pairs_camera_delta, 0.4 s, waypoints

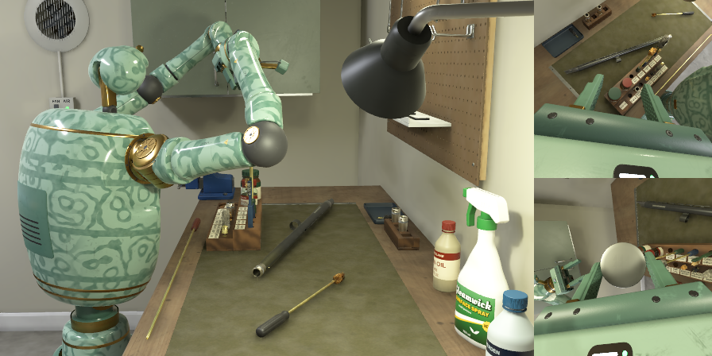R -9 -214 1506, 26 38 89, 13 90 -42, 67. L -74 -292 1793, 41 84 -37, -81 15 -56, 61. Base. Camera 1397, -1 -98 -20

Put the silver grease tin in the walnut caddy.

R: position x=-89 y=+31 z=+130 rotation rx=-23.1 ry=-0.2 rz=-4.9 grip=-10 | L: position x=+0 y=+0 z=+0 | base forward=+0 left=+0 turn_left=+0.0
